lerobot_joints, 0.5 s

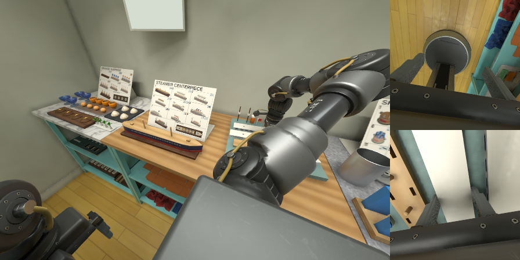R joints 52 133 -89 93 -60 23 48, -4 -756 34, 0 0 -100, 16 -99 0, 58. L joints 124 -3 -91 123 -67 26 -138, 316 -21 127, 0 0 -100, 0 -100 0, 110. Torso joints 597. Base. Head -63 35. Camera 90 -79 490, 37 -73 -58, -89 -45 0
{"right_j1.pos": 52.4, "right_j2.pos": 133.1, "right_j3.pos": -88.8, "right_j4.pos": 93.4, "right_j5.pos": -60.5, "right_j6.pos": 23.0, "right_j7.pos": 47.7, "right_grip.pos": 52, "left_j1.pos": 124.2, "left_j2.pos": -3.4, "left_j3.pos": -91.5, "left_j4.pos": 123.2, "left_j5.pos": -66.9, "left_j6.pos": 26.1, "left_j7.pos": -138.4, "left_grip.pos": 100, "t1.pos": 597.1, "forward.pos": 0.0, "left.pos": 0.0, "turn_left.pos": 0.0, "pan.pos": -63.0, "tilt.pos": 35.4}

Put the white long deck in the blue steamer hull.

{"right_j1.pos": 48.5, "right_j2.pos": 135.4, "right_j3.pos": -83.8, "right_j4.pos": 92.8, "right_j5.pos": -62.9, "right_j6.pos": 26.9, "right_j7.pos": 46.7, "right_grip.pos": 43, "left_j1.pos": 124.2, "left_j2.pos": -3.4, "left_j3.pos": -91.5, "left_j4.pos": 123.2, "left_j5.pos": -66.9, "left_j6.pos": 26.1, "left_j7.pos": -138.4, "left_grip.pos": 100, "t1.pos": 597.1, "forward.pos": -0.2, "left.pos": 0.0, "turn_left.pos": 0.0, "pan.pos": -62.9, "tilt.pos": 35.5}
